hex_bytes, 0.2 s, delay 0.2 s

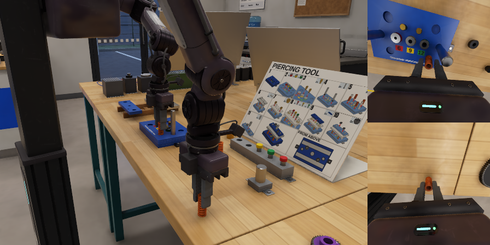R 38 362 534, 0 100 0, 56 0 -83, 18. L -83 338 951, 0 100 0, 55 0 -83, 28. Base. Camera 403, 0 33 94, 100 1 0

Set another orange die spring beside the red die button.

84171074D800800800EF18057FB6D17F08017E5BDE800800800
